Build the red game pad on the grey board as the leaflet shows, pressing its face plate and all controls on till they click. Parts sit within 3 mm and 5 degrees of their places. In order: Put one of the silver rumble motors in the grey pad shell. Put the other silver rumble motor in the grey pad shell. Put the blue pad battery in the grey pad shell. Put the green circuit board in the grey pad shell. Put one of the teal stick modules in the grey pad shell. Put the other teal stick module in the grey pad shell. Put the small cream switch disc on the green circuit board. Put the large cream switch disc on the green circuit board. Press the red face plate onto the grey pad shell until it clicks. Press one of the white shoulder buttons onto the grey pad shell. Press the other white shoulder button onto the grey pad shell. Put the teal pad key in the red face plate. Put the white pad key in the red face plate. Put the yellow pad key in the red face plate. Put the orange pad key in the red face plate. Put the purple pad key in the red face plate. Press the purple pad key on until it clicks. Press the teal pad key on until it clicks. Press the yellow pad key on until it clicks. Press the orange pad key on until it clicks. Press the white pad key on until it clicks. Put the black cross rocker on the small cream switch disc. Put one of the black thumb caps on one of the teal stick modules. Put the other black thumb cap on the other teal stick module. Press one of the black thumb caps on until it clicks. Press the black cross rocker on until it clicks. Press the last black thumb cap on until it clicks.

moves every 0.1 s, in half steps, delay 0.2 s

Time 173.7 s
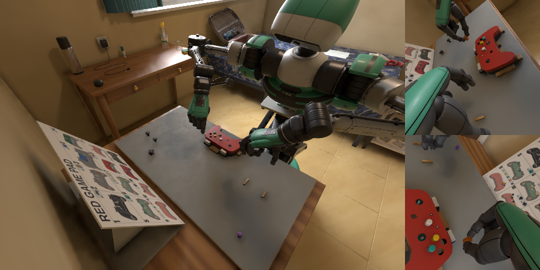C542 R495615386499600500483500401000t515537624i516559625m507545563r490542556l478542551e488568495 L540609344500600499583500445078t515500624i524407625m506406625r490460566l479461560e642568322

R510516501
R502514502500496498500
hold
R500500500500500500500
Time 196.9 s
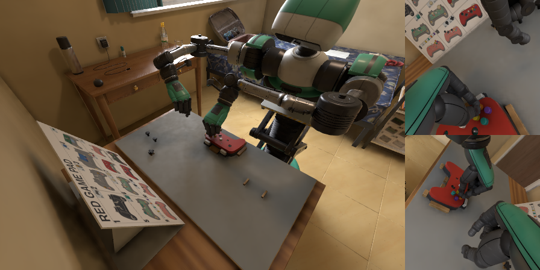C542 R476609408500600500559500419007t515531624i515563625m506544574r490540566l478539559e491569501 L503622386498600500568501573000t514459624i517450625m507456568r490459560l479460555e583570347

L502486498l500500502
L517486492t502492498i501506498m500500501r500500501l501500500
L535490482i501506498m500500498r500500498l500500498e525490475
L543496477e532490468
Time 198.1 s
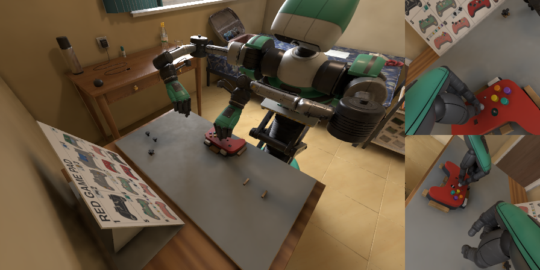C542 R475609408500600500559500419007t515531624i515563625m506544574r490540566l478539559e491570501 L513621381499600500568501573000t514459625i517448626m507456568r490459561l479460555e592569339

Lm500500498r500499498l500499498
L500510500r500499498
L500496500
L500490500
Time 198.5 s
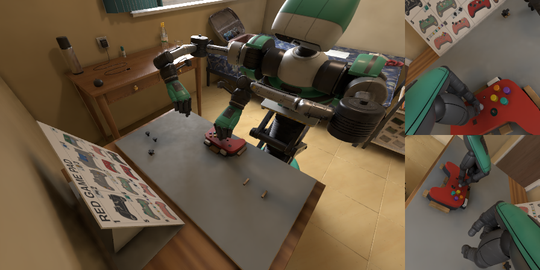C542 R476609408500600500559500419007t515531624i515563625m506544574r490540566l478539559e491569501 L513622381498600499568502573000t513459624i517449625m506456569r490459561l478460555e592570339

L500486500t502493498
Lr500500501
L500494500
L500498500m500500501
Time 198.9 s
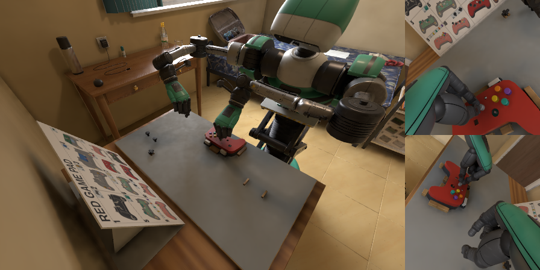C542 R475609407500600500559500419007t515531624i515563625m506544574r490540566l478539559e491570501 L513620381499600500568500573000t514459625i517449625m506456567r490458559l478459554e591569339

hold
Ll501500501
hold
Lt502494499i501504499
Lr500501501
Lt502495498m500500501l500501501
Lt501496498i500503499
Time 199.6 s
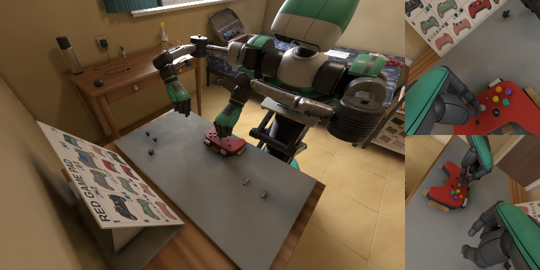C542 R475609407500600500559500419007t515531624i515563625m506544574r490540566l478539559e491570501 L513619381499600500568501573000t514459625i517449625m506456568r490458560l479459555e592569339

Lt501496498m500500502r500500501
Lt501495498i501504498m500500501
Li501503499
Lt501496499i500501500
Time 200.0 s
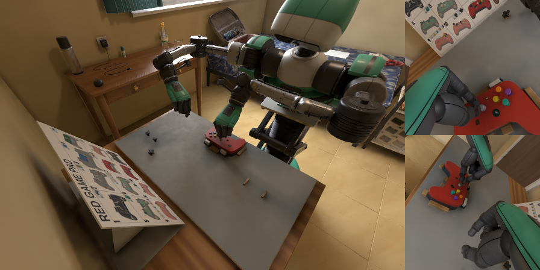C542 R475609407500600500559500419007t515531624i515563625m506544574r490540566l478539559e491570501 L513619381499600500568501573000t514460625i517449625m506456570r490459562l478460556e592569339

Lt501497499i500499500m500500501r500500501l500500501
Lm500500502r500501502l500500502
Lt501496498i501501499r500500501
Lt501497499i500499500r500500501
Lt501496499i500499500m500500501
Lt501495499i500499500l501500500
Lm500500499
Lt501496499m500500499
Li500498500m499500500
Lt501497499m500500501
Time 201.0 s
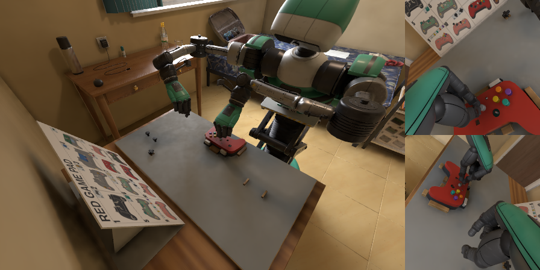C542 R475609407500600500559500419007t515531624i515563625m506544574r490540566l478539559e491570501 L513619381499600500568501573000t514461625i518451625m506456571r490459564l479460558e592569339

hold
Lr500500501
Lt501496499
hold
Lr500500499
Lr500500499
hold
R500500500t500498500i500502500 L502498500500502500500i500498500
R491502491500504500500t500494500i500506500 L505490495500516500500t501501499i500494501r500500501e518490488
R482502482500508500500 L510482487500532500500t500509500i499485502m500500501l500500501e538488473
R472504468500512500500 L519478474500546500500t500515499i498479501m500500502r500500502l500500502e560492459
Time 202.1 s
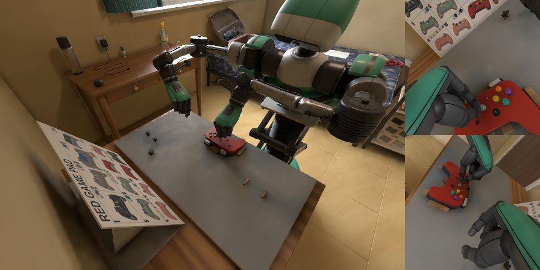C542 R475609407500600500559500419009t515530624i515564625m506544574r490540566l478539559e491570501 L513619381499600500570500571000t514462625i518451625m506456572r490459564l479460558e592569339

R460508454500516502500 L527478461502556500500t500514500i497479501e581500450
R447508441500522502500 L535478450502562500500t500508500i498489498
R436508431500528500500 L539482445500562500500i499497498
R431510426500532500500e485490429 L542482441500562500500
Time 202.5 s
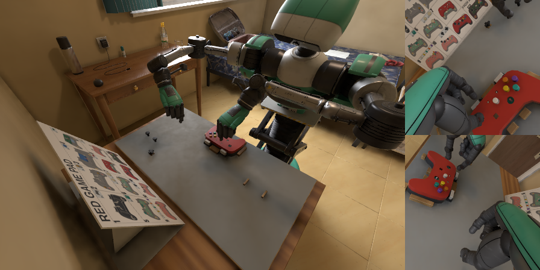C542 R467611399500600500550500413016t515525624i515569625m506544574r490540566l478539559e488569495 L518614374500600500591500542017t514475624i516431627m506456574r490459566l479460559e604567331

R431514426500534502500e487490426 L544484437502564500500t500499500
R433514429499534504500e491496426 L547486434502564500500
R436520433500534502500e497502431 L549490432500562498500
R447520445498532502500e499500443 L545490433500560500500t501499500
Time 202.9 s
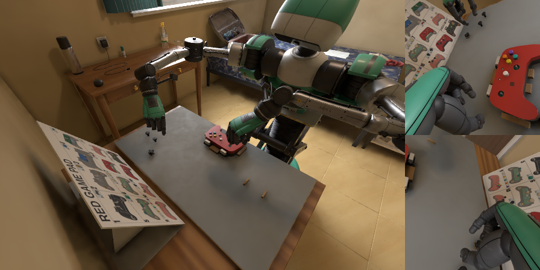C542 R453613383501600501528501404016t515525624i515569625m506544574r490540566l478539559e485567479 L527611361500600500600500495018t514476624i516430625m506456574r490459566l479460560e626569323

R461522461498526502500 L542494439500556500500
R477522477498518502500 L536494452500544498500
R491522491500512502500 L526498467500532498500
R496514497 L514500482500518500500
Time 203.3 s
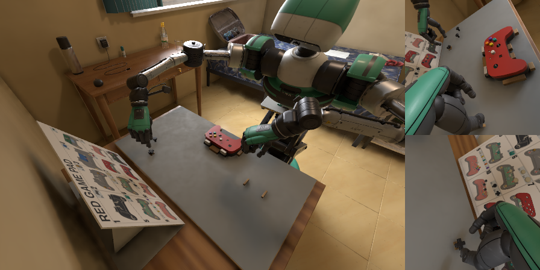C542 R443618372501600500507500400016t515525624i515569625m506544574r490540566l478539559e484567466 L537609347499600499589500454017t515475624i516430625m506456574r490459566l479460560e639574322

R500504500500502502500
L500498500500502498500
R500498502 L500498500
hold
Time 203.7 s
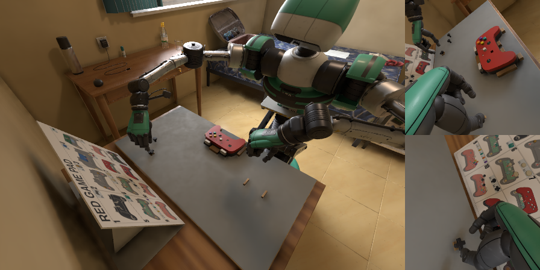C542 R442621371500600501503501400016t515525624i515569625m506544574r490540566l478539559e484568465 L540609344499600499583500444017t515475624i516430625m506456574r490459566l479460560e641575322

hold
hold
R502510500
R502520500
R500526502
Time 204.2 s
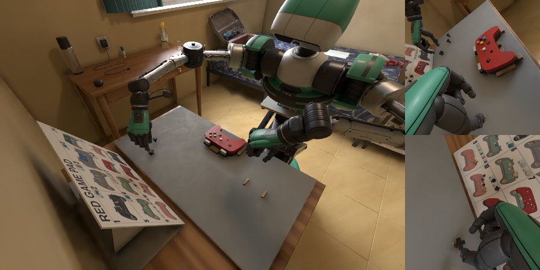C542 R442621372500600500503500400016t515525624i515569625m506544574r490540566l478539559e484568465 L540609344500600499583500444017t515475624i516430625m506456574r490459566l479460560e640575322

R500526502498498500500
R500522500
R500518500
R502512500
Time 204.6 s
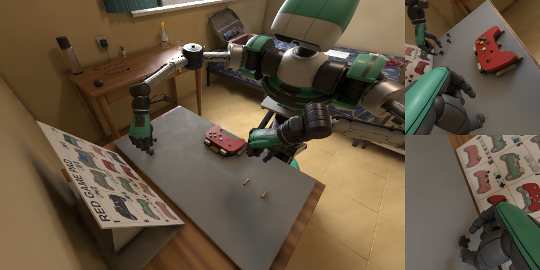C542 R442626372500600500504500400016t515525624i515569625m506544574r490540566l478539559e484571465 L540609344500600499583500444017t515475624i516430625m506456574r490459566l479460560e640575322

R502508500
R500504500
hold
hold
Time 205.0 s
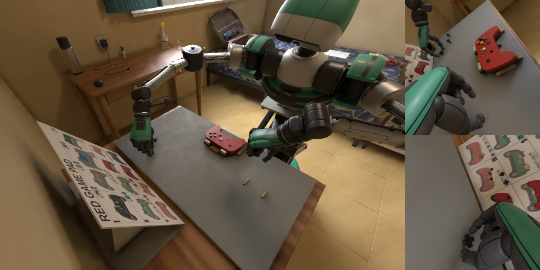C542 R442629372500600500504500400016t515525624i515569625m506544574r490540566l478539559e484572465 L540609344500600499583500444017t515475624i516430625m506456574r490459566l479460560e640575322

hold
Rt500506500i500496500
hold
Ri500496500
Rt500504500i500495500
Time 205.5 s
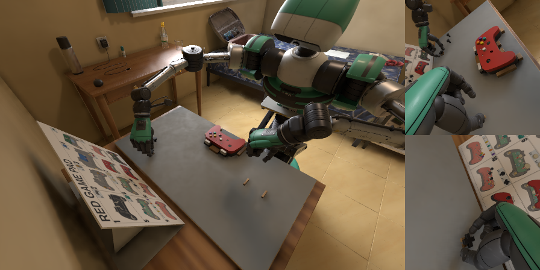C542 R442629372500600500504500400013t515527624i515567625m506544574r490540566l478539559e484572465 L540609344500600499583500444017t515475624i516430625m506456574r490459566l479460560e640575322

Rt500504500
Rt500504500i500495500
Rt500501500i500498500
Rt500505498i501494498m500500499
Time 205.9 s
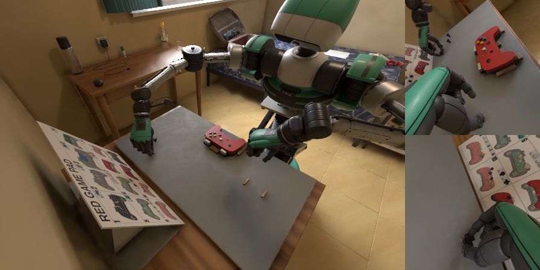C542 R442629372500600500504500400006t515532625i515563626m506544574r490540566l478539559e484572465 L540609344500600499583500444017t515475624i516430625m506456574r490459566l479460560e640575322

Rt501509497i502490497m500500497r500500497l501501498
Rt501512496i502489496
R500496500i501490497m500500497r500500497l501501497
R502488500i501490497m500500497r500500497
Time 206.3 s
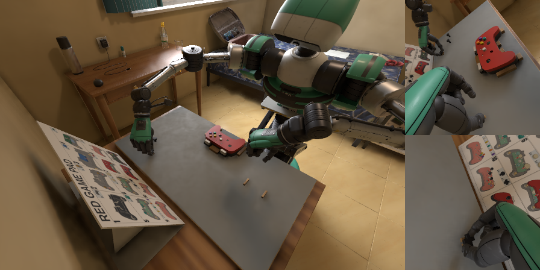C542 R442629372500600500504500400005t515533624i516561625m506544573r490540565l479539559e484572465 L540609344500600499583500444017t515475624i516430625m506456574r490459566l479460560e640575322

R502476500m500500497l500500498
R500466500m500500497r500500497l500500498
R500456500500504500500
R504450501500508500500m500500497r500501497l500501498e501472508
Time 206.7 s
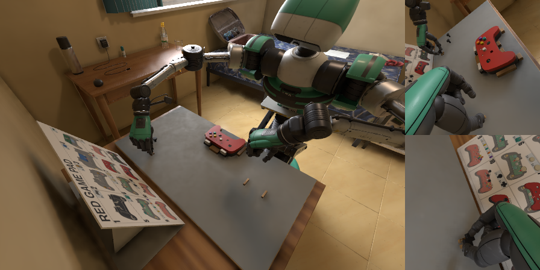C542 R442626372500600500504500400004t515534624i516561625m506544569r490540561l479540555e484572465 L540609344500600499583500444017t515475624i516430625m506456574r490459566l479460560e640575322

R522454503502522498500
R554464507502544498500m500500497r500501498l500501498
R581476511500556500500
R601484511498558500500i502489496m500500497r500501498l500501498
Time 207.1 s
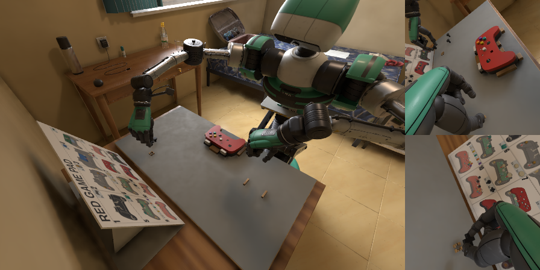C542 R445617372501600501491501400004t515534624i516561625m506544566r490541558l478541553e484566468 L540609344500600500583500444017t515475624i516430625m506456574r490459566l479460560e640575322

R607490512498556498500
R607494512500552498500e510468515
R608496510502552498500i501490497m500501499r499502499e508466499
R608498510502552498500e505470478
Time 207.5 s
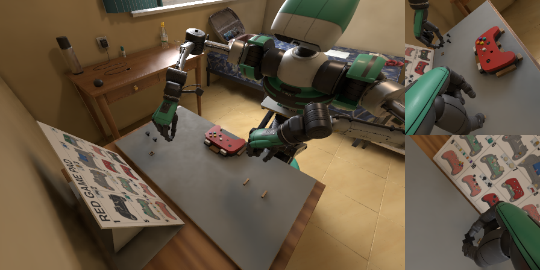C542 R467613375500600499450499413004t515534624i516560625m506544563r490542556l478542551e486558481 L540609344500600500583500444017t515475624i516430625m506456574r490459566l479460560e640575322

R607502512502550498500e505470460
R607500512502550500500
R607506512502554498500
R608506510502556498500
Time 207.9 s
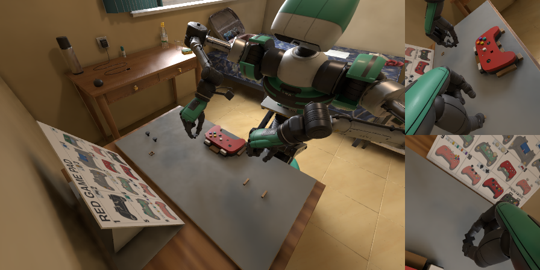C542 R490613378500600499422499438004t515534624i516561625m506545562r489543556l478542551e488551478 L540609344500600499583500444017t515475624i516430625m506456574r490459566l479460560e640575322

R599510511504552499500e523466402
R586512509504548499500e526474407
R566514507502544498500e525488419
R546516506502538498500e523498432
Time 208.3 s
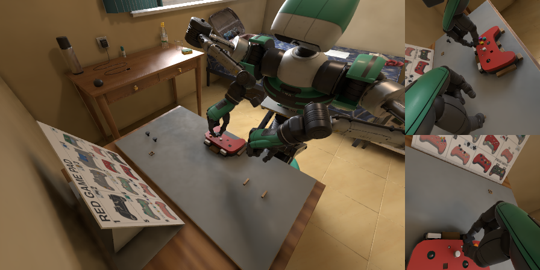C542 R511615380499600498404498473004t515534624i516561625m506545562r489543556l478542551e491544460 L540609344500600499583499444017t515475624i516430625m506456574r490459566l479460560e640575322

R528516504504528499500
R512516502502516498500
R504512501
hold
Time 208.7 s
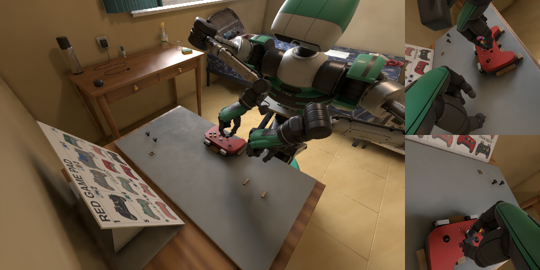C542 R519618382499600499400499496004t515534624i516561625m506545562r489543556l478542551e496543447 L540609344500600499583499444017t515475624i516430625m506456574r490459566l479460560e640575322

hold
hold
R502502500502504500500
R504506501502506502500
R504506501
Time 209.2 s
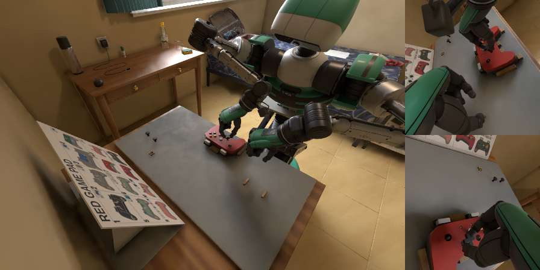C542 R520619382499600500400499499004t515534624i516561625m506545562r489543556l478542551e496544445 L540609344500600499583500444017t515475624i516430625m506456574r490459566l479460560e640575322

R502506500500502500500
hold
hold
hold
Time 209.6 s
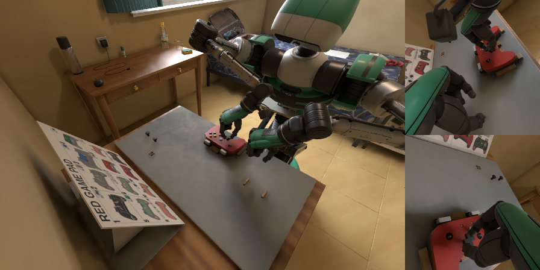C542 R520621382498600500400498502004t515534624i516561625m506545562r489543556l478542551e496544443 L540609344500600499583500444017t515475624i516430625m506456574r490459566l479460560e640575322

hold
R498500502
R498502502
R500504500
R502504500
R500504500
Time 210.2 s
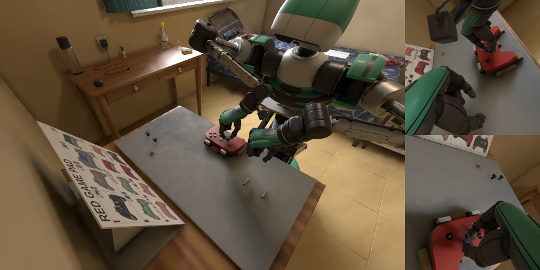C542 R520621382499600500400499502004t515534624i516561625m506545562r489543556l478542551e496544443 L540609344500600499583500444017t515475624i516430625m506456574r490459566l479460560e640575322

hold
hold
hold
R502502500
R502504500
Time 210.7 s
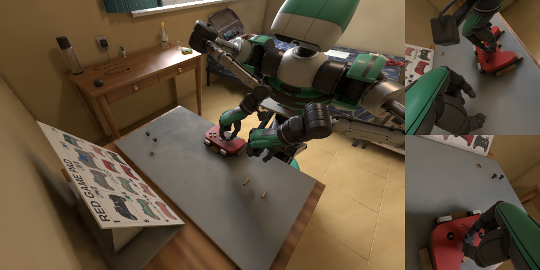C542 R520622382499600500400499502004t515534624i516561625m506545562r489543556l478542551e496545443 L540609344500600499583500444017t515475624i516430625m506456574r490459566l479460560e640575322

hold
hold
hold
Rt501505499i501494499
Rt500499500i500499500
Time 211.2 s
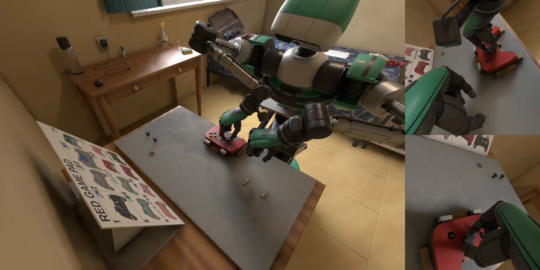C542 R520623382499600500400499502004t515534624i516561625m506545562r489543556l478542551e496545443 L540609344500600499583500444017t515475624i516430625m506456574r490459566l479460560e640575322

Ri500501500
Rt500498500i500502500
Rt500498500i500502500
Rt500498500i500502500
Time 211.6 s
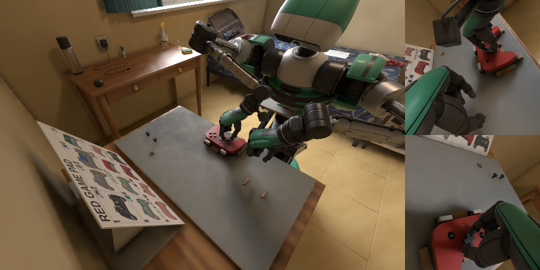C542 R520623382499600500400499502006t515532624i516562626m506545562r489543556l478542551e496545443 L540609344500600499583500444017t515475624i516430625m506456574r490459566l479460560e640575322

Rt500498500i499503500
hold
hold
Ri500503500
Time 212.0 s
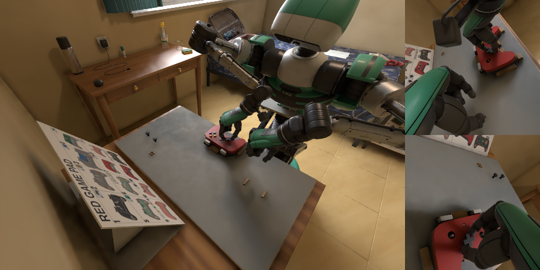C542 R520623382499600500400499502009t515530624i516563625m506545562r489543556l478542551e496545443 L540609344500600499583500444017t515475624i516430625m506456574r490459566l479460560e640575322

R498494502
R498486502i500503500
R492478501500492500500
R482474502500476500500m500499502r500499502l500499501
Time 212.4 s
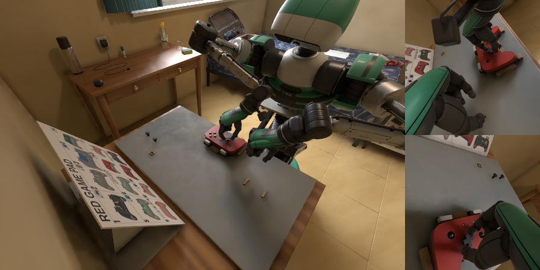C542 R520622382499600500400499502010t515530624i516564625m506545562r489543556l478542551e496545443 L540609344500600499583500444017t515475624i516430625m506456574r490459566l479460560e640575322

R461476505500462500500t500499500i500499500m500498507r500498504l501498503
R434482510498450500500m500498508r501497505l501498506e473504599 L500500502
R412486513498446500500m500500508r500499506l500499504e472514623
R399488515498444500500t500499500m500500505l500500502
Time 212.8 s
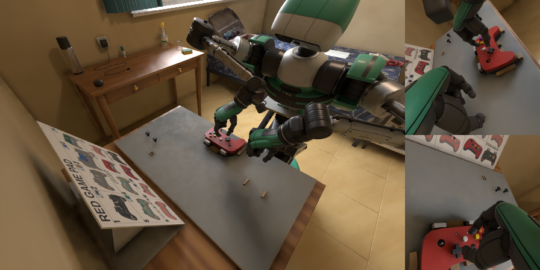C542 R514617382499600500402499481010t515529624i515566625m506543566r490541558l478540553e493544452 L540609344500600500583500444017t515475624i516430625m506456574r490459566l479460560e640575322

R395492515500446500500m500500502r500500502l500500502
R394494512500448500500m500500502r500500502
R394496512498448500500r500500502
R393500514498450500500r500500502l501500502e505540567
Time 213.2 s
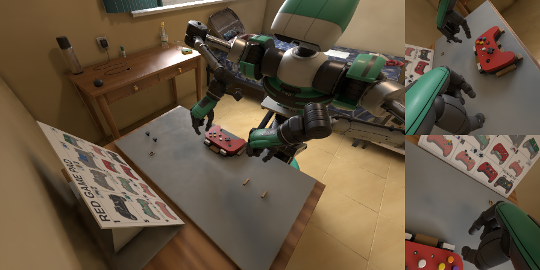C542 R495615385499600500415500447011t515528624i515566625m506543572r490541563l478540556e488550478 L540609344500600499583500444017t515475624i516430625m506456574r490459566l479460560e640575322

R393502514498450500500r500500502e506528545
R393504514498448500500e503522525
R393506514498448502500l500499501
R394508512500446502500
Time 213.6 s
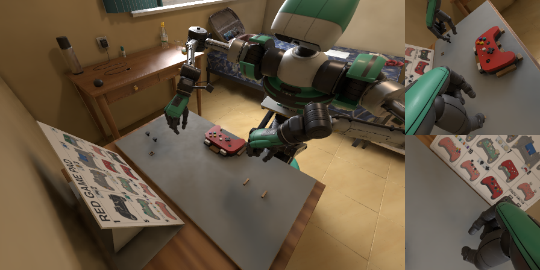C542 R469615387500600500446501416011t515528624i515566625m507543574r490540566l479540559e489558492 L540609344500600499583500444017t515475624i516430625m506456574r490459566l479460560e640575322

R406510510500448502500
R428512509498454502500
R453514506498462502500
R473516505500470502500
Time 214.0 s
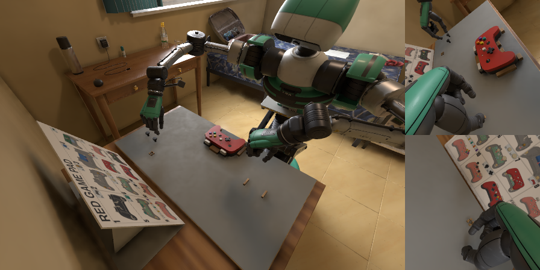C542 R448617390500600501482501402011t515528624i515566625m507543574r490540566l478539560e487562490 L540609344500600499583500444017t515475624i516430625m506456574r490459566l479460560e640575322

R486514502500480500500
R496506499500490500500
hold
hold
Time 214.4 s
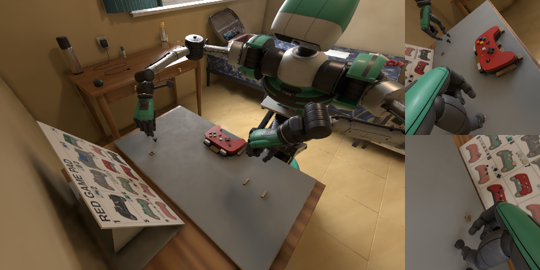C542 R442620390501600500501500400011t515528624i515566625m507543574r490540566l478539560e486565484 L540609344500600499583500444017t515475624i516430625m506456574r490459566l479460560e640575322

hold
R500504502t500496500i499504500
R498508502
R498510502
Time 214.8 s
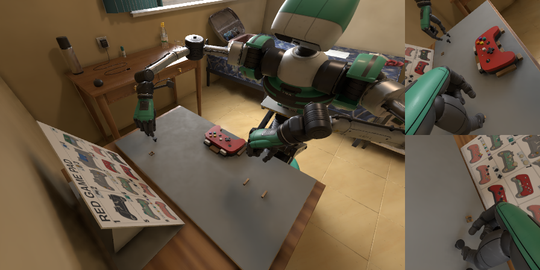C542 R443620390500600500502500400011t515528624i515566625m507543574r490540566l478539560e486566483 L540609344500600499583500444017t515475624i516430625m506456574r490459566l479460560e640575322

R500512500500502500500i500501500
R502518500
R502522502
R500522502
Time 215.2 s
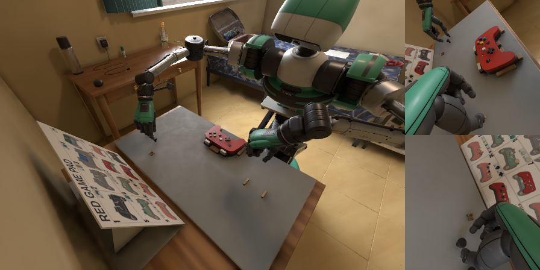C542 R442623390500600500501500400017t515524624i515569625m507543574r490540566l478539560e485566483 L540609344500600499583500444017t515475624i516430625m506456574r490459566l479460560e640575322

R500518500e499500496
R500514500
R500510500
hold
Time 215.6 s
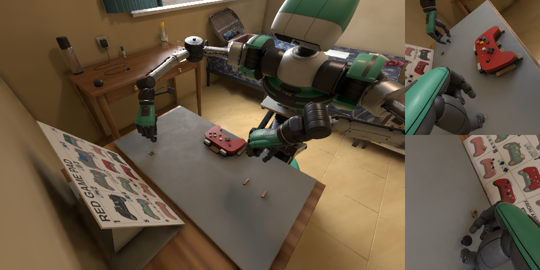C542 R442628390500600500501500400017t515524624i515569625m507543574r490540566l478539560e485567483 L540609344500600499583500444017t515475624i516430625m506456574r490459566l479460560e640575322

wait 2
Rt501504500i500496500
hold
R500500500i500496500
Rt500503500i500496500
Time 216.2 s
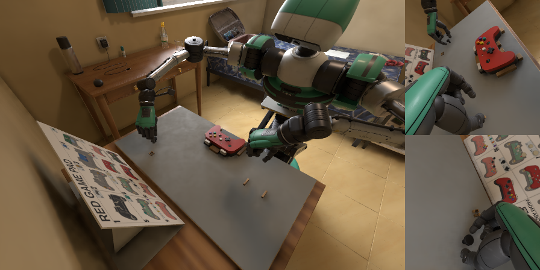C542 R442629390500600500501500400017t515524624i515569625m507543574r490540566l478539560e485568483 L540609344500600499583500444017t515475624i516430625m506456574r490459566l479460560e640575322

Rt500503500i500496500
Ri500495500
Rt500503500i501495500
Rt500503500i500499500
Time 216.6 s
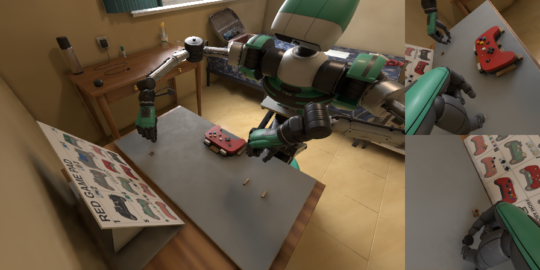C542 R442629390500600500501500400010t515529624i515564625m507543574r490540566l478539560e485568483 L540609344500600499583500444017t515475624i516430625m506456574r490459566l479460560e640575322

Rt500502500i501497499
Rt500506498i501492497m500500498r500500498l501501498
Rt501510497i502488496m500500497r500500497
Rm500500497l501501497
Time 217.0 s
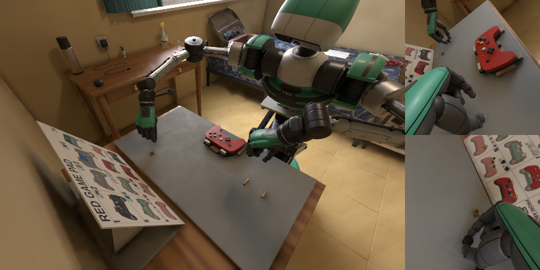C542 R442629390500600500501500400007t515531624i515562626m507543574r490540566l478539560e485568483 L540609344500600499583500444017t515475624i516430625m506456574r490459566l479460560e640575322

R502494500t501510497m500500497r500500497
R502486500m500500497r500500497l501500498
R500476502m500500497l500500498
R500464500m500500497r500500497l500500498
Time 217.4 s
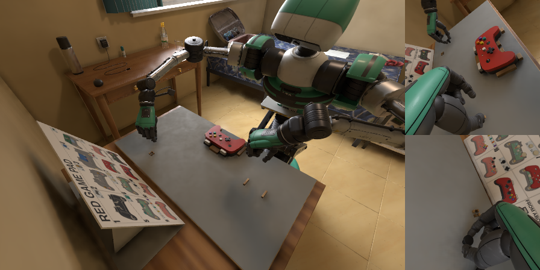C542 R442629390500600500501500400005t515531624i516561625m507544571r490540563l479540557e485568483 L540609344500600499583500444017t515475624i516430625m506456574r490459566l479460560e640575322

R502456500500502500500
R504452501500506500500m500500497r500501497l500501498
R521456497500516500500
R550466488500526500500m500500497r500501497l500501498e510474532
